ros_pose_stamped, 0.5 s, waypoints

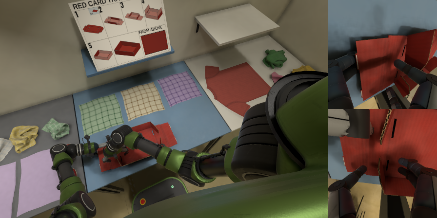R 392 125 54, 0 7 -100, 16 -98 -7, 70, tips 0 -44 144, 12 43 145, -12 43 145. L 465 178 21, -2 -50 -87, -4 -86 50, 46, tips 0 32 130, 12 -31 130, -12 -31 130. Base. Camera 95 -26 939, 46 -21 -86, -41 -91 0
right_pose: {position: {x: 0.3924, y: 0.1251, z: 0.0536}, orientation: {x: -0.996, y: -0.079, z: -0.004, w: 0.035}}
right_gripper: {position: 0.0700}
right_thumb: {thumb_x: 0.0000, thumb_y: -0.0442, thumb_z: 0.1443}
right_index: {index_x: 0.0115, index_y: 0.0430, index_z: 0.1453}
right_middle: {middle_x: -0.0115, middle_y: 0.0428, middle_z: 0.1449}
left_pose: {position: {x: 0.4646, y: 0.1782, z: 0.0215}, orientation: {x: 0.966, y: -0.024, z: -0.005, w: 0.259}}
left_gripper: {position: 0.0460}
left_thumb: {thumb_x: 0.0000, thumb_y: 0.0322, thumb_z: 0.1295}
left_index: {index_x: 0.0115, index_y: -0.0309, index_z: 0.1303}
left_middle: {middle_x: -0.0115, middle_y: -0.0308, middle_z: 0.1303}
base: {forward: 0.0000, left: 0.0000, turn_left: 0.000}

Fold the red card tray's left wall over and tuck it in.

right_pose: {position: {x: 0.3924, y: 0.1197, z: 0.0933}, orientation: {x: -0.996, y: -0.079, z: -0.004, w: 0.035}}
right_gripper: {position: 0.0694}
right_thumb: {thumb_x: 0.0000, thumb_y: -0.0441, thumb_z: 0.1444}
right_index: {index_x: 0.0115, index_y: 0.0429, index_z: 0.1454}
right_middle: {middle_x: -0.0115, middle_y: 0.0430, middle_z: 0.1453}
left_pose: {position: {x: 0.4646, y: 0.1782, z: 0.0216}, orientation: {x: 0.966, y: -0.024, z: -0.005, w: 0.259}}
left_gripper: {position: 0.0461}
left_thumb: {thumb_x: 0.0000, thumb_y: 0.0320, thumb_z: 0.1289}
left_index: {index_x: 0.0115, index_y: -0.0312, index_z: 0.1299}
left_middle: {middle_x: -0.0115, middle_y: -0.0309, middle_z: 0.1302}
